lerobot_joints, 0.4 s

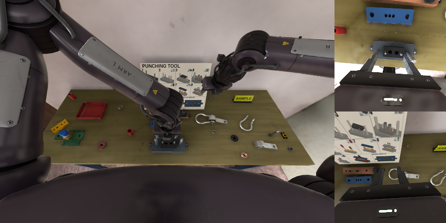R joints 120 51 -118 117 -66 -7 -29, 520 -206 232, 42 2 -91, 5 -100 0, 37. L joints 120 1 -123 122 -51 9 24, 321 4 128, 5 3 -100, -1 -100 -3, 77. Torso joints 774. Base. Head 0 57. Camera 123 0 652, 54 0 -84, 0 -100 0
{"right_j1.pos": 120.1, "right_j2.pos": 51.1, "right_j3.pos": -118.5, "right_j4.pos": 117.2, "right_j5.pos": -65.6, "right_j6.pos": -7.5, "right_j7.pos": -29.2, "right_grip.pos": 33, "left_j1.pos": 120.0, "left_j2.pos": 1.1, "left_j3.pos": -123.3, "left_j4.pos": 121.5, "left_j5.pos": -50.7, "left_j6.pos": 8.7, "left_j7.pos": 24.2, "left_grip.pos": 70, "t1.pos": 774.4, "forward.pos": 0.0, "left.pos": 0.0, "turn_left.pos": 0.0, "pan.pos": 0.0, "tilt.pos": 57.0}

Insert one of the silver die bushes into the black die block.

{"right_j1.pos": 117.5, "right_j2.pos": 52.9, "right_j3.pos": -123.6, "right_j4.pos": 100.5, "right_j5.pos": -55.6, "right_j6.pos": 1.7, "right_j7.pos": -58.1, "right_grip.pos": 33, "left_j1.pos": 127.5, "left_j2.pos": 9.8, "left_j3.pos": -128.7, "left_j4.pos": 123.0, "left_j5.pos": -49.9, "left_j6.pos": 5.2, "left_j7.pos": 15.3, "left_grip.pos": 70, "t1.pos": 774.5, "forward.pos": -0.1, "left.pos": 0.1, "turn_left.pos": 0.0, "pan.pos": 0.1, "tilt.pos": 56.9}
